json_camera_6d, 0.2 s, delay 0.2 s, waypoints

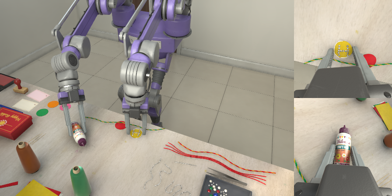R -236 112 777, 19 98 -4, -84 14 -53, 34. L -38 116 804, -1 79 61, -100 -3 2, 44. Camera 598, 1 -79 -61
{"right": {"position": [-0.236, 0.112, 0.777], "rotation": [0.512, -0.131, -0.849, -0.838, 0.142, -0.528], "gripper": 0.034}, "left": {"position": [-0.038, 0.116, 0.804], "rotation": [-0.040, 0.613, -0.789, -0.999, -0.034, 0.025], "gripper": 0.044}}

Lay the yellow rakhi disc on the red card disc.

{"right": {"position": [-0.256, 0.071, 0.774], "rotation": [0.528, -0.243, -0.814, -0.793, 0.201, -0.575], "gripper": 0.028}, "left": {"position": [-0.066, 0.078, 0.802], "rotation": [-0.039, 0.616, -0.787, -0.999, -0.033, 0.024], "gripper": 0.038}}
